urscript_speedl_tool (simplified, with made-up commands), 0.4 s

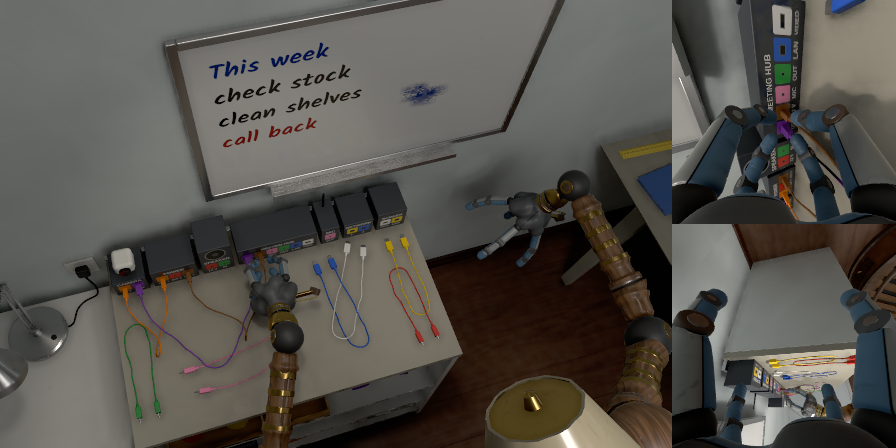R 532 1660 870, -50 86 -6, -52 -36 -77, 195, tips 0 -110 179, 109 0 179, 0 109 179, -109 0 179. L -129 1685 758, -26 45 85, 77 63 -10, 35, tips 0 27 179, 28 0 179, 0 -27 179, -28 0 179. Base. Camera 1755, 4 88 47, 100 -4 0

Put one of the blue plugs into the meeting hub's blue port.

right: speedl(in_tool([0.000, 0.000, 0.000, 0.00, 0.00, 0.00]), a=5)
right: rq_move(0)
right: set_thumb([0.000, 0.000, 0.000])
right: set_index([0.000, 0.000, 0.000])
right: set_middle([0.000, 0.000, 0.000])
right: set_ring([0.000, 0.000, 0.000])
left: speedl(in_tool([0.090, 0.057, -0.078, -0.05, -0.13, -0.03]), a=5)
left: rq_move(200)
left: set_thumb([0.000, 0.005, 0.000])
left: set_index([0.005, 0.000, -0.001])
left: set_middle([0.000, -0.005, 0.000])
left: set_ring([-0.005, 0.000, -0.001])
set_base([-0.001, 0.000, 0.001])
